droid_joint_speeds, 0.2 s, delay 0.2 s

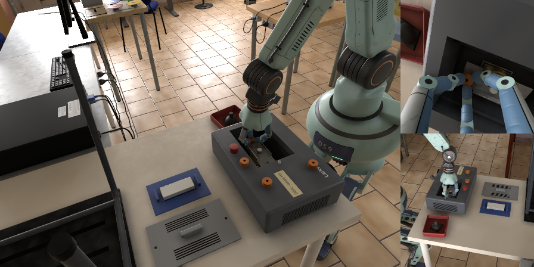R joints 17 8 126 -13 39 -65, 310 -150 76, -11 -18 -98, 51 84 -21, 14, tips 0 -12 143, 14 9 145, -14 8 146. Torso joints 138. Base. Camera 825 254 664, -46 -60 -65, -74 67 -9

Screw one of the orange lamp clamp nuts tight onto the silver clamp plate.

[0.13, 0.15, -0.25, 0.38, 0.33, 1.18, 1.00, 0.000, 0.000, 0.000, -0.006, -0.002, -0.005, 0.000, 0.000, 0.000, 0.000, 0.000, 0.000, 0.00]
